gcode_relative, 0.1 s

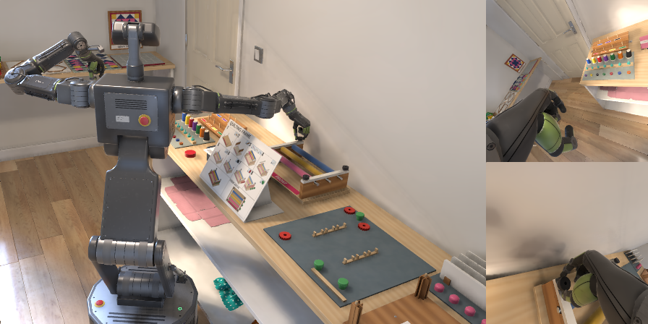R 428 -709 928, 0 0 -100, -25 -97 0, 9, tips 5 29 124, 24 61 126, 7 45 69, -10 42 62, -22 41 56. L 400 267 1168, 0 -1 -100, -96 27 0, 16, tips 17 -26 107, 17 -69 108, 6 -44 74, -10 -40 66, -22 -39 60. Base. Camera -1781 -431 1857, 90 0 -44, 3 -100 6

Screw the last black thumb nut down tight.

T1 G91 G1 X0.0 Y0.0 Z0.0 A0.0 B0.0 C0.0 S0.0
T1 M100 (thumb) 1.7 0.5 -1.1
T1 M100 (index) -2.3 0.5 -0.2
